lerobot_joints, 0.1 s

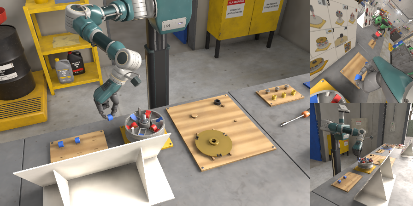R joints 111 62 -120 91 -116 92 -68, 550 -446 1019, 0 0 -100, 12 -99 0, 5, tips 15 32 124, 16 58 125, 7 45 64, -10 42 56, -22 42 51. Torso joints 724. Base. Camera 1333 -544 1670, -74 27 -62, 36 93 -3
{"j1.pos": 110.8, "j2.pos": 61.9, "j3.pos": -120.3, "j4.pos": 91.0, "j5.pos": -115.7, "j6.pos": 91.5, "j7.pos": -68.2, "grip.pos": 5, "thumb_x.pos": 14.7, "thumb_y.pos": 31.5, "thumb_z.pos": 124.0, "index_x.pos": 16.0, "index_y.pos": 57.6, "index_z.pos": 125.4, "middle_x.pos": 6.7, "middle_y.pos": 44.6, "middle_z.pos": 63.6, "ring_x.pos": -10.4, "ring_y.pos": 42.3, "ring_z.pos": 55.8, "little_x.pos": -22.0, "little_y.pos": 42.1, "little_z.pos": 50.7, "t1.pos": 724.4, "forward.pos": 0.0, "left.pos": 0.0, "turn_left.pos": 0.0}

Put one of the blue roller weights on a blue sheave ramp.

{"j1.pos": 111.7, "j2.pos": 62.9, "j3.pos": -119.0, "j4.pos": 103.4, "j5.pos": -117.5, "j6.pos": 91.4, "j7.pos": -69.1, "grip.pos": 0, "thumb_x.pos": 20.0, "thumb_y.pos": 67.1, "thumb_z.pos": 106.9, "index_x.pos": 22.9, "index_y.pos": 24.5, "index_z.pos": 106.4, "middle_x.pos": 6.7, "middle_y.pos": 44.6, "middle_z.pos": 63.5, "ring_x.pos": -10.7, "ring_y.pos": 42.5, "ring_z.pos": 55.6, "little_x.pos": -21.6, "little_y.pos": 42.1, "little_z.pos": 50.5, "t1.pos": 724.3, "forward.pos": 0.0, "left.pos": 0.0, "turn_left.pos": 0.0}
